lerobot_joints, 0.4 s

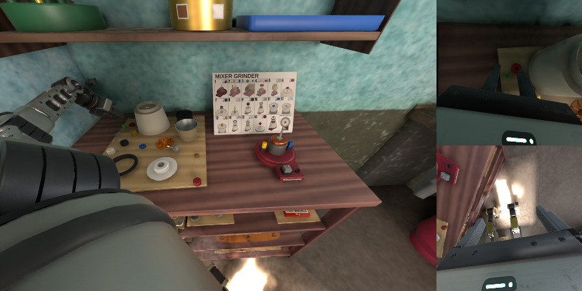R joints 119 42 -94 109 -64 97 -111, 377 -145 257, 0 0 -100, 0 -100 0, 110. L joints 132 108 -117 48 -88 59 -33, 247 825 85, 53 29 -80, 49 -87 0, 37. Torso joints 374. Head 42 42. Camera 103 56 435, 56 50 -66, 66 -75 0
{"right_j1.pos": 119.2, "right_j2.pos": 41.5, "right_j3.pos": -94.1, "right_j4.pos": 109.5, "right_j5.pos": -64.2, "right_j6.pos": 97.0, "right_j7.pos": -111.1, "right_grip.pos": 100, "left_j1.pos": 131.8, "left_j2.pos": 108.4, "left_j3.pos": -117.1, "left_j4.pos": 48.0, "left_j5.pos": -88.2, "left_j6.pos": 59.3, "left_j7.pos": -33.4, "left_grip.pos": 34, "t1.pos": 374.1, "pan.pos": 41.5, "tilt.pos": 41.5}

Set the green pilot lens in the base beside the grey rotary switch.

{"right_j1.pos": 119.2, "right_j2.pos": 41.5, "right_j3.pos": -94.1, "right_j4.pos": 109.4, "right_j5.pos": -64.2, "right_j6.pos": 97.0, "right_j7.pos": -111.1, "right_grip.pos": 100, "left_j1.pos": 132.2, "left_j2.pos": 108.6, "left_j3.pos": -118.8, "left_j4.pos": 48.0, "left_j5.pos": -87.3, "left_j6.pos": 58.3, "left_j7.pos": -33.6, "left_grip.pos": 34, "t1.pos": 374.0, "pan.pos": 41.4, "tilt.pos": 41.6}
